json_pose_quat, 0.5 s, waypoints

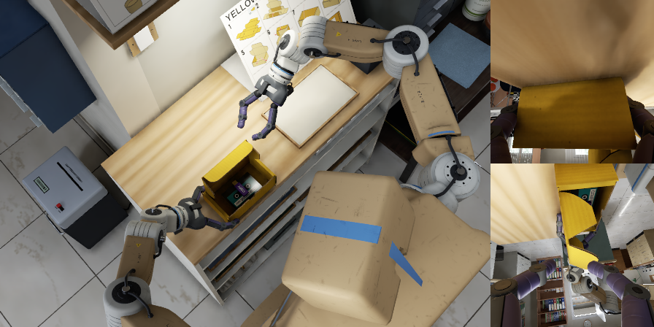R 475 -152 197, -7 78 -62, -99 4 16, 38, tips 0 -28 146, 0 27 146. L 430 2 21, -16 -77 -62, 98 -20 0, 104, tips 0 62 146, 0 -58 146. Base. Camera -8 224 1347, 33 -24 -91, -69 -72 -6
{"right": {"position": [0.475, -0.152, 0.197], "rotation": [0.259, -0.597, 0.672, 0.353], "gripper": 0.038, "thumb": [0.000, -0.028, 0.146], "index": [0.000, 0.027, 0.146]}, "left": {"position": [0.430, 0.002, 0.021], "rotation": [0.277, 0.697, 0.568, -0.338], "gripper": 0.104, "thumb": [0.000, 0.062, 0.146], "index": [0.000, -0.058, 0.146]}, "base": [0.000, 0.000, 0.000]}

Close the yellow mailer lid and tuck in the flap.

{"right": {"position": [0.482, -0.089, 0.198], "rotation": [0.148, -0.554, 0.695, 0.435], "gripper": 0.039, "index": [0.000, 0.028, 0.146]}, "left": {"position": [0.430, 0.004, 0.022], "rotation": [0.278, 0.697, 0.568, -0.338], "gripper": 0.087, "thumb": [0.000, 0.051, 0.147], "index": [0.000, -0.042, 0.147]}, "base": [0.000, 0.000, -0.001]}
